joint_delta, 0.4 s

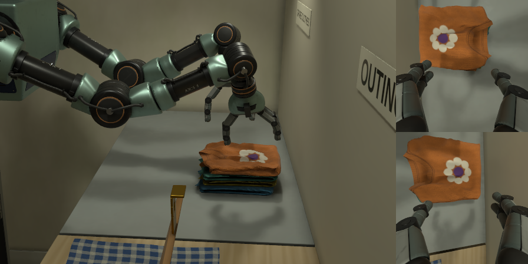R joints 58 -7 57 17 -101 9, 703 -94 177, 19 36 -91, 98 -1 20, 112, tips 0 -66 146, 12 64 147, -12 64 147. L joints 54 -11 66 10 -114 12, 648 79 177, 6 -28 -96, -100 1 -7, 112, tips 0 65 145, 12 -64 146, -12 -64 146. Torso joints 681. Base. Camera 611 -1377 628, -4 94 -33, 100 4 2

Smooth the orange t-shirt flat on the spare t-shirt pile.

R482513559513441512501t500500500i500500500m500500500 L507535503550515492501t500500500i500500500m500499500 B500500500
